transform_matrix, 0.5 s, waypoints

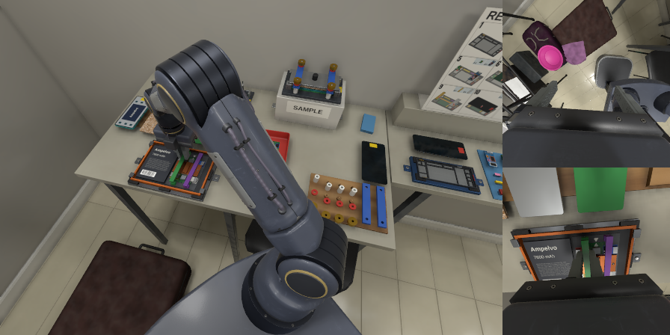R 545 -150 45, 0 0 -100, -77 -64 0, 12. L 276 406 365, 0 0 -100, 0 -100 0, 110. Base. Head -36 56. Camera 30 -41 673, 46 -33 -83, -59 -81 0
right matrix: 0.641 -0.768 0.000 0.545 -0.768 -0.641 0.003 -0.150 -0.002 -0.002 -1.000 0.045; gripper: 0.012
left matrix: 1.000 0.000 -0.002 0.276 0.000 -1.000 -0.002 0.406 -0.002 0.002 -1.000 0.365; gripper: 0.110
base: 0.000 0.000 0.000
head: -0.631 0.970

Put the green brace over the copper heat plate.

right matrix: 0.643 -0.766 0.001 0.546 -0.766 -0.643 0.004 -0.150 -0.002 -0.004 -1.000 0.038; gripper: 0.000
left matrix: 1.000 0.000 -0.001 0.276 0.000 -1.000 -0.001 0.407 -0.001 0.001 -1.000 0.365
